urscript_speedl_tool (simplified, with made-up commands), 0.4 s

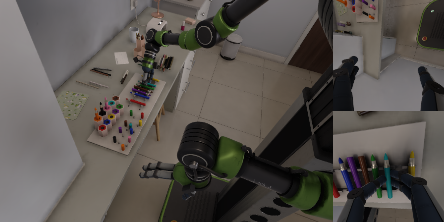R -28 756 870, -2 100 -9, 32 9 94, 7, tips 0 -13 145, 12 11 147, -12 11 146. L 61 579 235, -45 88 15, 84 47 -27, 126, tips 0 75 145, 12 -74 147, -12 -74 147. Base. Camera 785, 8 75 66, 99 -11 0

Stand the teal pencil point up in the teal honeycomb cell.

right: speedl(in_tool([0.001, -0.024, -0.067, 0.00, 0.05, -0.01]), a=5)
right: rq_move(255)
right: set_thumb([0.000, 0.000, 0.000])
right: set_index([0.000, 0.000, 0.000])
right: set_middle([0.000, 0.000, 0.000])
left: speedl(in_tool([0.001, -0.001, 0.001, 0.00, 0.00, 0.00]), a=5)
left: rq_move(0)
left: set_thumb([0.000, 0.000, 0.000])
left: set_index([0.000, 0.000, 0.000])
left: set_middle([0.000, 0.000, 0.000])
set_base([0.000, 0.000, 0.000])
